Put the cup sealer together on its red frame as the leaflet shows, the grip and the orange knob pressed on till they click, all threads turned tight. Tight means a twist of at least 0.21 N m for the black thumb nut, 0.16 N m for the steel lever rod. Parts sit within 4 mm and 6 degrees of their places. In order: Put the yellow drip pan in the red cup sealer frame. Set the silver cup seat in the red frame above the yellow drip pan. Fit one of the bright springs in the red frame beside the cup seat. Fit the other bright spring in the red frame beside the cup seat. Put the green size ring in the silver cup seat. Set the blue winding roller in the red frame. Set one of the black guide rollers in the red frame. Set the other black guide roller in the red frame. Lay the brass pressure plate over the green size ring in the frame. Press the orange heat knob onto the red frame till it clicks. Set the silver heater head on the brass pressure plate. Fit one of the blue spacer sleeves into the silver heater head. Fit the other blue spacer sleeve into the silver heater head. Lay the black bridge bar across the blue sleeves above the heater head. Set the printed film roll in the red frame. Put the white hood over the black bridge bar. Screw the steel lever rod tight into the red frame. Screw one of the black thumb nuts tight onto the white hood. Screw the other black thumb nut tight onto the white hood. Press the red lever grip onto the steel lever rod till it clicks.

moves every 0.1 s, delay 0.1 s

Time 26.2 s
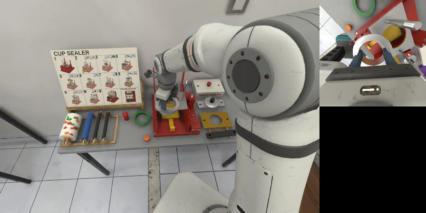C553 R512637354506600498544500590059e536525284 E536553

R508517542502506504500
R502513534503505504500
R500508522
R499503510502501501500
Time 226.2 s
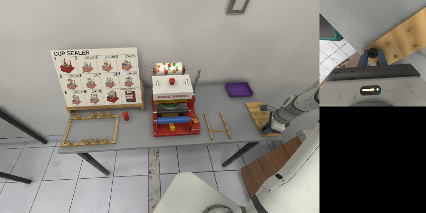C553 R645681343500600500544500590027e605551297 E536553

R497481500500499500500
R489471502500494500500
R479468504500489500500
R470468506500485500500
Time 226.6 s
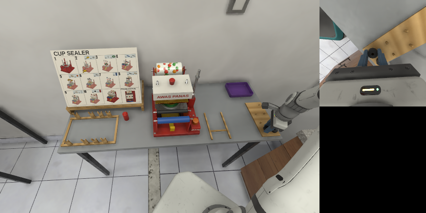C553 R643675343500600500541500591027e602547295 E536553

R463471507500482500500
R459473508500480501500
R456472509500480501500
R455471509500480500500
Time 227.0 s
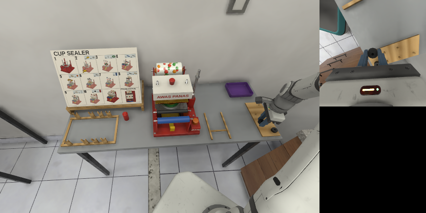C553 R629662346500600500517500599027e591537291 E536553

R454471509500480500500
R454472509500480500500
R455472509500480501500
R455473509500480501500
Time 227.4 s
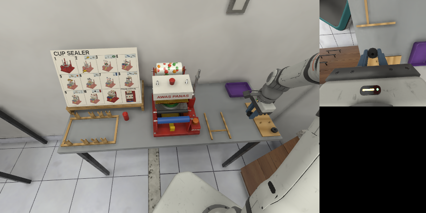C553 R610650350501600501488500599027e578529287 E536553

R455474509500480501500
R455474509500480500500
R455474509500480500500
R455474509500480501500
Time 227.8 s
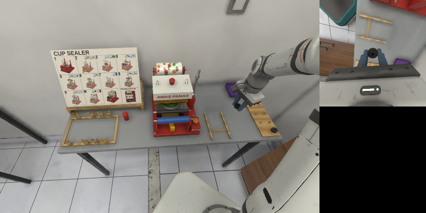C553 R591639353500600500460500592027e568524282 E536553

R455474510500480501500
R454474510501480501500
R454474509500480501500
R454475509500481501500
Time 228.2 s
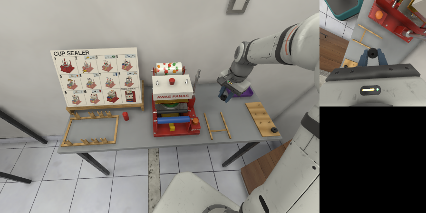C553 R572628357499600501435499576027e560521278 E536553

R453477509500481500500
R452478509500480500500
R452479509500480500500
R452482510500480501500
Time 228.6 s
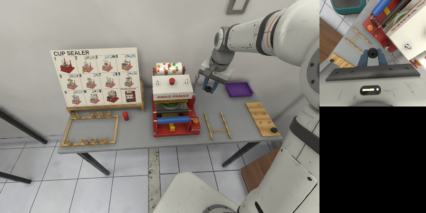C553 R552618361499600500416499555027e553520276 E536553

R451485510500480501500
R449488510500480500500
R449491510500480500500
R448494510500480500500
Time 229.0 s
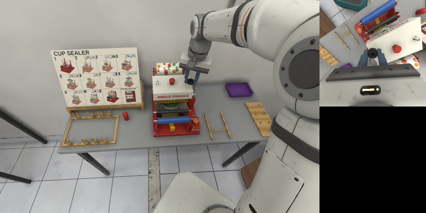C553 R535612364499600500405499532027e546521278 E536553

R449495510500480500500
R449500510501481500500
R452504510501482500500
R463506508500485500500
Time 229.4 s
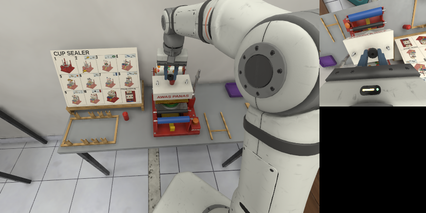C553 R511610369500600500400500500027e538525284 E536553

R476506505500490500500
R489505502500495501500
hold
R500500500
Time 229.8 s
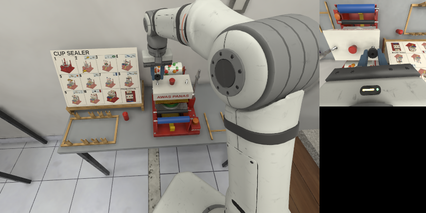C553 R499613371500600500401500484027e533528288 E536553

hold
R500500500
R500502500
R501504501
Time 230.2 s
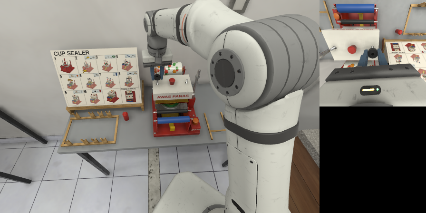C553 R499613371500600500401500484027e533528288 E536553

R501506501
R501508501
R500509500
R500509500
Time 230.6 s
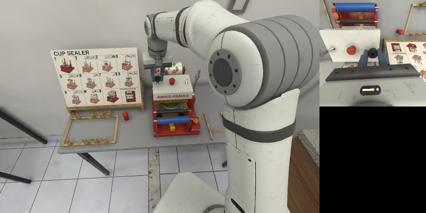C553 R499616372500600500401500484027e533529289 E536553

R500507500
hold
hold
R500505500
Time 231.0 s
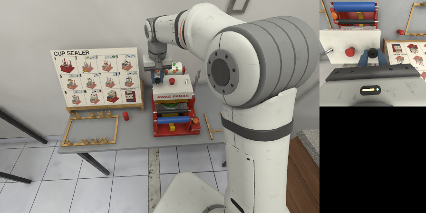C553 R499618371500600500401500484027e532529289 E536553

R500510500500504500500
R500508500500523500500
R500502501500544500500
R500502501500556500500
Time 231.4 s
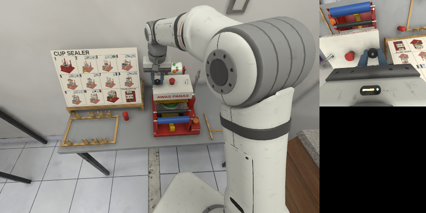C553 R499620371500600500400500505027e532530290 E536553

R500502501500559500500
R500502501500559501500
R500502501500559501500
R500502501500559501500
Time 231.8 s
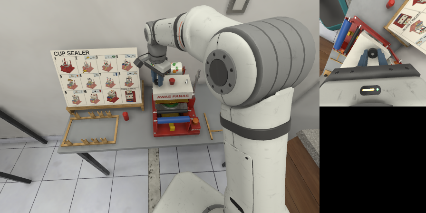C553 R499620371500600500436500577027e532530290 E536553

R500502501500559501500
R500502501500558501500
R500502501500558501500
R500502501500559501500
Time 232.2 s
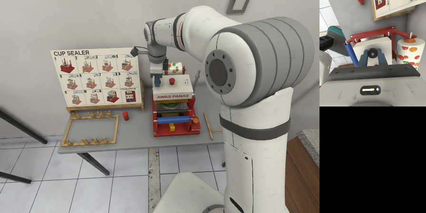C553 R499620371501600500514500599027e532530290 E536553

R500502501500559501500
R500502501500559502500
R500502501500559502500
R500502501500559501500
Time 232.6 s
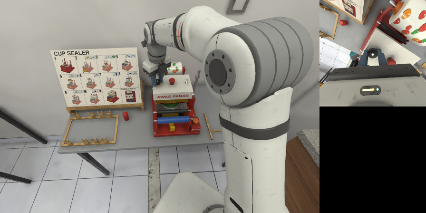C553 R499620371501600500577499564027e532530290 E536553

R500502501500559501500
R500502501500559501500
R500502501500559502500
R500502501501559502500
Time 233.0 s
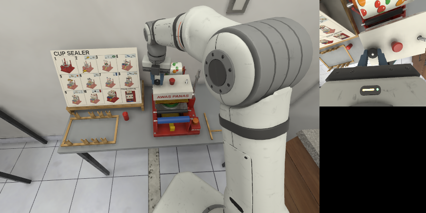C553 R499620371501600500597499476027e532530290 E536553

R500502501501559501500
R500502501500558501500
R500502501501558501500
R500502501501559501500
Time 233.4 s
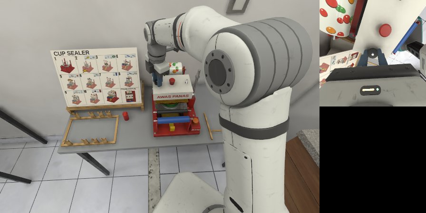C553 R499620371501600499547499412027e532530291 E536553

R500502501501559501500
R500502501501559501500
R500502501501559501500
R500502501501559501500
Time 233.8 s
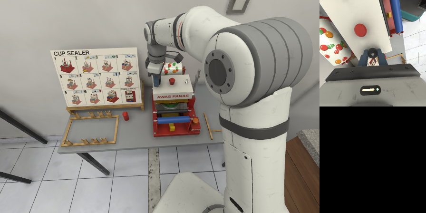C553 R499620371501600500466500406027e532530290 E536553

R500502501500555501500
R500502501500536501500
hold
hold
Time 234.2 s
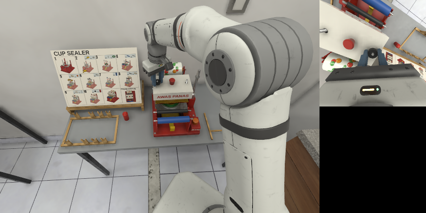C553 R499620371501600500419500442027e532530291 E536553

hold
R500500501500500501510
R500499501501495501509
R500499500501476501500
R500499500500455500500
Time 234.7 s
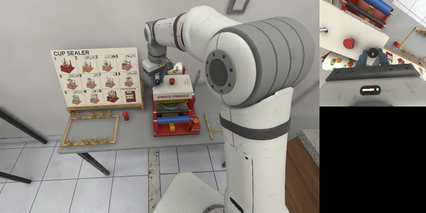C553 R499620371500600500421500439036e532530290 E536553

R500500500500444500500
R500500500500442500500
R500500499500442500500
R500499500501442499500
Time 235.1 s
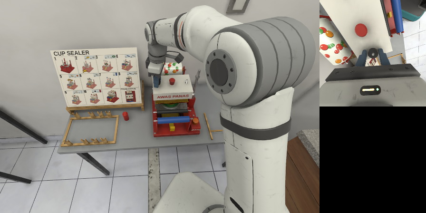C553 R499620371500600500488500401036e532530290 E536553

R500500500501442499500
R500500500500442500500
R500500500500442500500
R500500500500442499500
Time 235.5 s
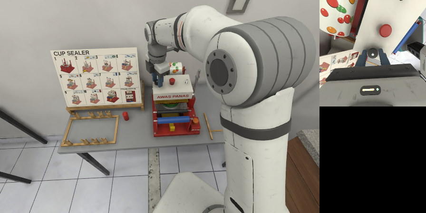C553 R499620371500600500565500424036e532530290 E536553

R500500500500442499500
R499500500500442500500
R500500500500442500500
R500500499501442500500
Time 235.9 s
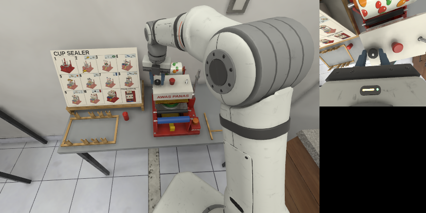C553 R499620371500600500600500497036e532530290 E536553

R500499500501442499500
R500499500501442499500
R500500500500442499500
R500500500500442500500
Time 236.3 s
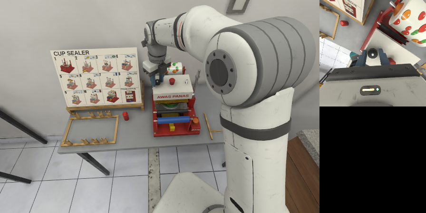C553 R499620371500600500569500572036e532530290 E536553

R500500500500442500500
R500500500500442499500
R500500500501442499500
R500500500501442500500
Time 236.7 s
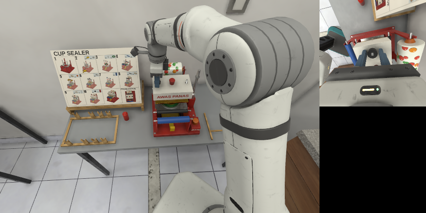C553 R499620371500600500493500600036e532530290 E536553

R501500500500443500500
R500500500500443499500
R500500500500442499500
R500499499501442500500
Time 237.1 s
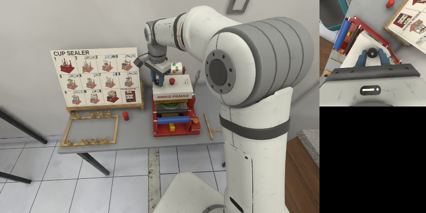C553 R499620371500600500422500563036e532530290 E536553

R500499500501442500500
R500500500500446500486
R500500500500466500500
R500500500500491500500
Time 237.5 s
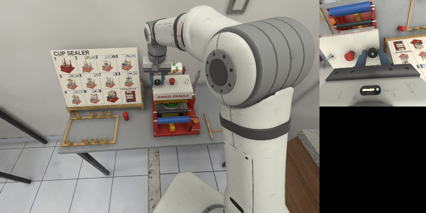C553 R499620371500600500401500490033e532530290 E536553

R500500500500522500500
R500500500500545500500
R500500500500556500500
R500500500500558501504
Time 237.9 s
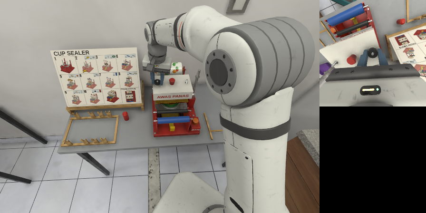C553 R499620372500600500404500527029e532530290 E536553

R499500500500558501500
R499500500500558501500
R499500500500558501500
R499500500500558501500
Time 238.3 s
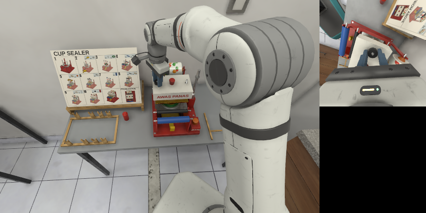C553 R499620371501600500455500589029e532530290 E536553

R499500500500558502500
R499500500500558502500
R499500501500558501500
R499500501500558501500
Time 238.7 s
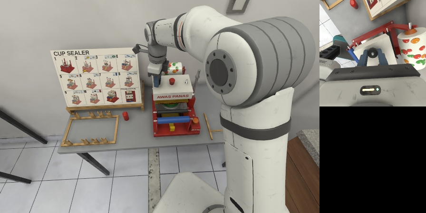C553 R499620371500600500536500593029e532530290 E536553

R499500501500558501500
R499500501500557501500
R499500501500557501500
R499500501500558501500
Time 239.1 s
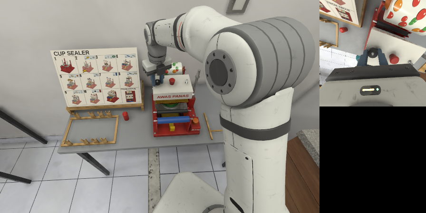C553 R499620371501600500593499537029e532530290 E536553

R499500502500558501500
R500500502500558502500
R500500502500558502500
R500500502500558501500
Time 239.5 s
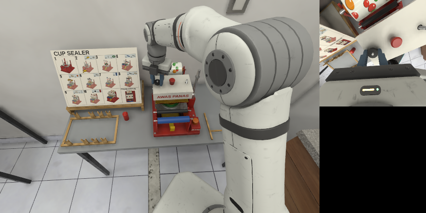C553 R499620371501600500590499456029e532530290 E536553

R500500501500558501500
R500500501501558501500
R501500501501558501500
R501500501500558501500
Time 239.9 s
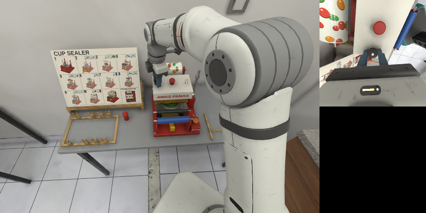C553 R499620371500600500538499408029e532530290 E536553

R501500501500558501500
R501500501500558500500
R501500500500558500500
R501500500500554500500
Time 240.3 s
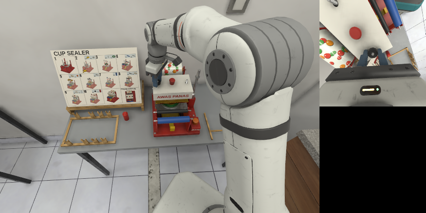C553 R499621371500600500458500409029e532530290 E536553

R501500500500535500500
R500500500500514500500
hold
hold
